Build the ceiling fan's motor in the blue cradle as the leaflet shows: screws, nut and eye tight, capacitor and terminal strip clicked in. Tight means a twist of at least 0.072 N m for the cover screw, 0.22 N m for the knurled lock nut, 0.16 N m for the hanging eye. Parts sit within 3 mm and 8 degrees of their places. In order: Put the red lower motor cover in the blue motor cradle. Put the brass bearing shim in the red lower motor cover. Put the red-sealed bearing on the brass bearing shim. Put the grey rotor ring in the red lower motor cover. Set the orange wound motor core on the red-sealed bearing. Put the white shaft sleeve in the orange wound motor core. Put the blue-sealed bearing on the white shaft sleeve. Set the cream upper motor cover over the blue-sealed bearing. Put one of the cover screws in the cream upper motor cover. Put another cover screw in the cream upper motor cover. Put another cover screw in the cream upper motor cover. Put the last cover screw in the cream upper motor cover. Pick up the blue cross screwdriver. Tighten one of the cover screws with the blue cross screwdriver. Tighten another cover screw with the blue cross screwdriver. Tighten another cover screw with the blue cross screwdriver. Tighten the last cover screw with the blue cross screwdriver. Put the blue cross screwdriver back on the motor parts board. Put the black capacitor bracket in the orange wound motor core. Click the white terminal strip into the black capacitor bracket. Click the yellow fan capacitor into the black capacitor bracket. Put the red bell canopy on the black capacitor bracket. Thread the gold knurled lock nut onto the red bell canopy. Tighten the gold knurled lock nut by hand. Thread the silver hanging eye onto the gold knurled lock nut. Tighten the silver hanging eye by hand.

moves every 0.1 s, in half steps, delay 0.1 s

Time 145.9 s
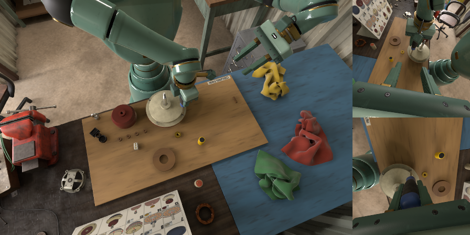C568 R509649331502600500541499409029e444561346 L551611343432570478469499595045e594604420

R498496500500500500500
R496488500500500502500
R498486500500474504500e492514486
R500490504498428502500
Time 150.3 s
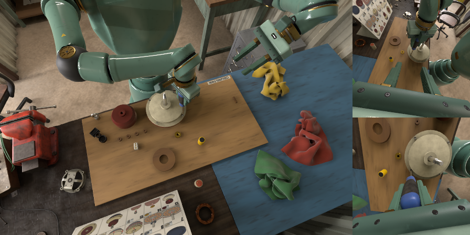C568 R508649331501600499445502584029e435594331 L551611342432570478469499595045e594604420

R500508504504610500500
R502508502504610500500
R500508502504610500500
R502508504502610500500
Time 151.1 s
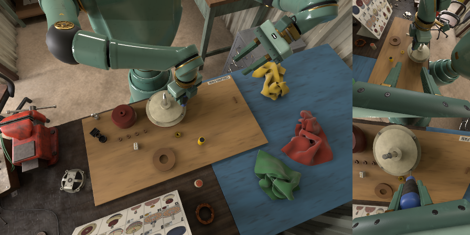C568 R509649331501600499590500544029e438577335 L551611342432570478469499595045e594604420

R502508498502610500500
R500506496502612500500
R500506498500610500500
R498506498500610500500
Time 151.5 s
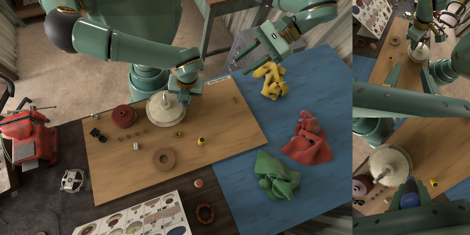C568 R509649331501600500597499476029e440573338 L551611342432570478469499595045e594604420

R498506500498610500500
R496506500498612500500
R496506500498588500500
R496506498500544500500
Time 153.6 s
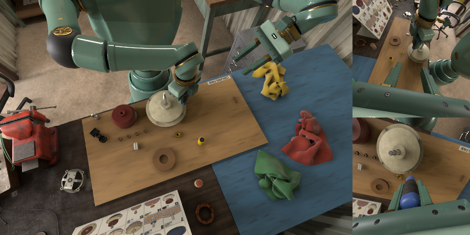C568 R508647332501600500560500580029e436582333 L551611342432570478469499595045e594604420

R498498500500384502500
R500498500500382502500
R496500500498382500500
R496500500498382500500
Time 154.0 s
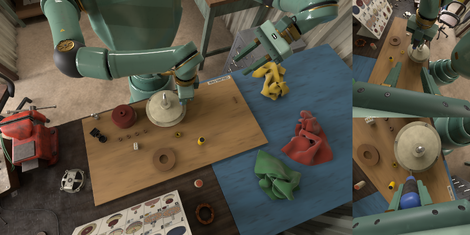C568 R508647332500600500480500598029e436590332 L551611342432570478469499595045e594604420

R496498498498384500500
R498498498498384500500
R500500498498382500500
R502500498498382502500
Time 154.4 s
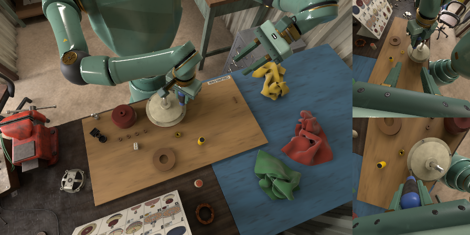C568 R507647331501600500413501549029e435598331 L551611342432570478469499595045e594604419

R502498498498382502500
R500498498498390500500
R500502496500424500500
R500504500500460500500
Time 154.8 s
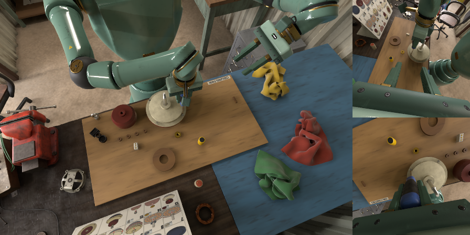C568 R508647331501600500406500467029e437605333 L551611342432570478469499595045e594604419

hold
hold
R500498500500500500500
hold
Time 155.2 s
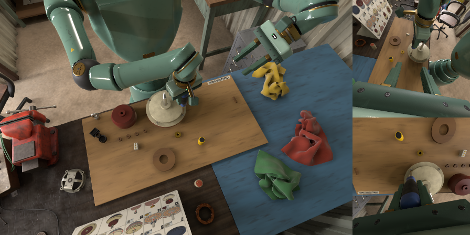C568 R508648330501600500413500451029e437607333 L551611342432570478469499595045e594604419

hold
hold
R498504502
R498510502
R498514500
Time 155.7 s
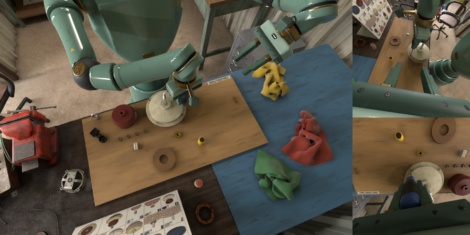C568 R508648330501600500413500451029e437608333 L551611342432570478469499595045e594604419

R500514500500508500500
R496514502500544500500
R496514502500584500500
R496512502502604500500
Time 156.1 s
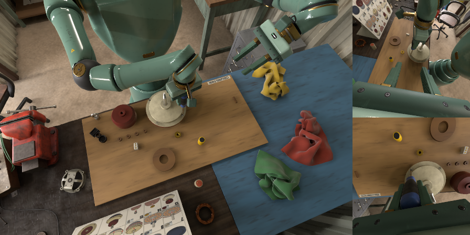C568 R507649331502600499405501470029e436606332 L550611343432570478469499595045e594604420

R498512504502610502500
R498510504502610502500
R500510504502612502500
R496510504504610500500
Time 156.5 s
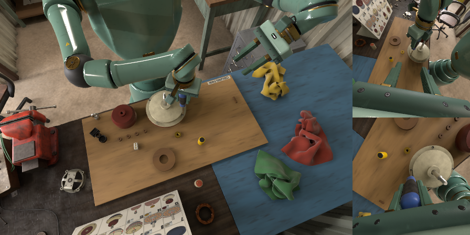C568 R507649331502600499407502537029e435600332 L551611342432570478469499595045e594604419

R498510504504610500500
R500508502504610502500
R502508504504610502500
R502508506502612502500
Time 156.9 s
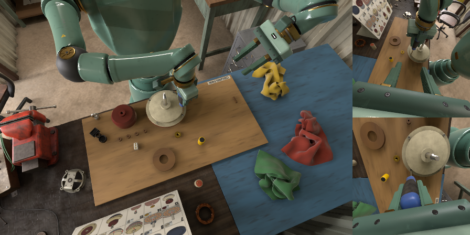C568 R508649331502600499461501592029e435593331 L550611342432570478469499595045e594604419

R500510504502610500500
R502508504502610500500
R500508500504610500500
R502508500504610500500
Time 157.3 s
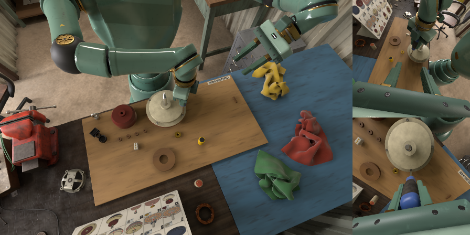C568 R508649332501600499548501588029e437583333 L551611342432570478469499595045e594604419

R502508500502610500500
R500508502500612500500
R498508502500610498500
R498508498502608498500
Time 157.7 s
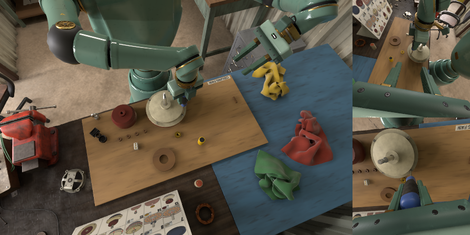C568 R509649331501600499593500536029e438578335 L551611342432570478469499595045e594604419

R500506498502610500500
R498506496502610500500
R498506498500612500500
R496506498500612500500
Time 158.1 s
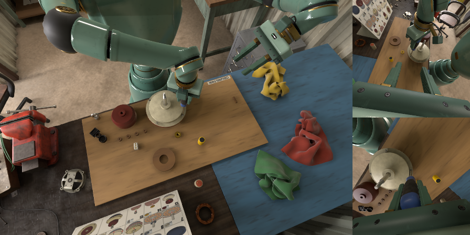C568 R509649331501600500592499460029e440571338 L551611342432570478469499595045e594604419

R498506496500602502500
R498506496500566502500
R496506500498526502500
hold
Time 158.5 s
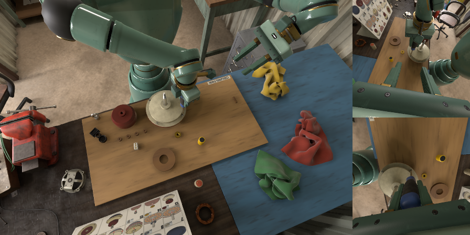C568 R509649330501600501547500412029e442566342 L551611342432570478469499595045e594604420

R498506500498502502500
hold
hold
R498492498500500500500
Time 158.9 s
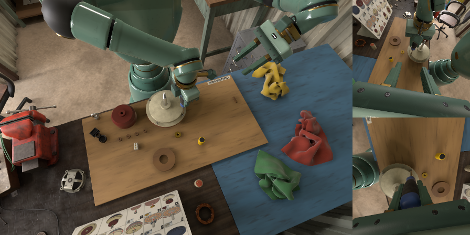C568 R509649331501600500544499410029e442566342 L551611342432570478469499595045e594604419

R494486498500492500500
R498486502498452502500
R502494506498410502500
R502498504500388502500
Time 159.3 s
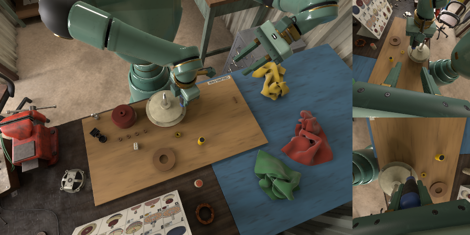C568 R509647330501600499557499418029e441566341 L551611342432570478469499595045e594604419

R498500504500384500500
R498500504500384500500
R498498504500382500500
R500498504500382502500e496532488
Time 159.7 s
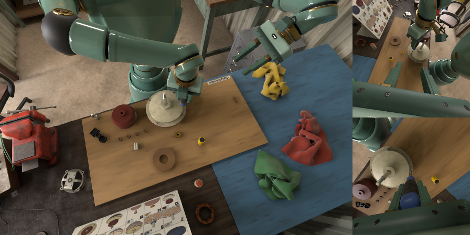C568 R509647331501600499599499486029e438574336 L551611342432570478469499595045e594604419

R500498502500382502500
R496500504498382500500
R496500502500384500500
R498498502500384502500
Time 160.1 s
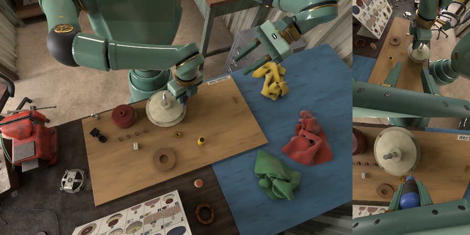C568 R509647332501600499574500567029e437581334 L551611342432570478469499595045e594604420

R498498504498382502500
R496500502498382500500
R494500500498384500500
R496498498500384500500
